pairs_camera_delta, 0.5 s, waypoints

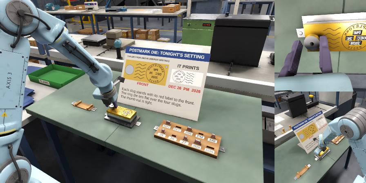R -104 64 840, 17 66 73, 93 13 -34, 34. Base. Camera 542, -6 -86 -51

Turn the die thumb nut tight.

position x=+2 y=-7 z=+12 rotation rx=-22.0 ry=-39.1 rz=-23.3
